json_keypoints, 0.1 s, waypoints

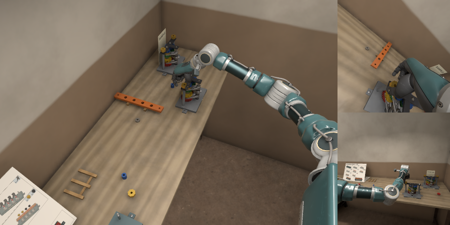R 615 -508 153, 2 -1 -100, 100 0 2, 22, tips 14 19 125, 15 69 125, 7 43 74, -10 41 66, -21 39 60. Base. Camera 318 313 924, 27 -62 -74, -92 -40 0
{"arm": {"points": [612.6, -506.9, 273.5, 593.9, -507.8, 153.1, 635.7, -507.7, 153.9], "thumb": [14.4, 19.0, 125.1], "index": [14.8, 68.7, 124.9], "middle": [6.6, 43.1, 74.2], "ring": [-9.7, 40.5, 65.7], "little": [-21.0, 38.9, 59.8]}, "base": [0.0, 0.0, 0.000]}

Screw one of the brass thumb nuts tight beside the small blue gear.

{"arm": {"points": [587.8, -508.1, 272.5, 573.0, -509.4, 152.2, 606.6, -508.4, 152.7], "thumb": [16.8, 27.3, 124.3], "index": [14.6, 68.1, 124.7], "middle": [6.6, 43.1, 74.3], "little": [-20.7, 38.9, 59.9]}, "base": [0.3, 0.4, 0.003]}
